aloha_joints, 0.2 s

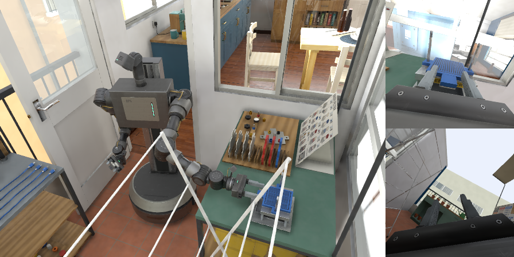R joints -33 -4 0 108 -21 47 116, 344 -173 712, 81 19 55, -31 -67 68, 50. L joints 80 -11 106 82 -18 5 98, 604 694 882, 23 97 0, 97 -23 1, 58. Torso joints 552. Base. Camera 1454 572 1862, -79 -16 -59, -15 99 -6
[1.390, -0.194, 1.844, 1.435, -0.322, 0.091, 1.711, 0.52, -0.581, -0.062, 0.001, 1.889, -0.370, 0.823, 2.018, 0.46, 0.552, 0.000, 0.000, 0.000]

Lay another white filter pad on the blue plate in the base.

[1.486, -0.249, 1.843, 1.593, -0.227, -0.014, 1.660, 0.52, -0.581, -0.062, 0.001, 1.889, -0.370, 0.824, 2.018, 0.46, 0.552, 0.000, 0.000, 0.000]
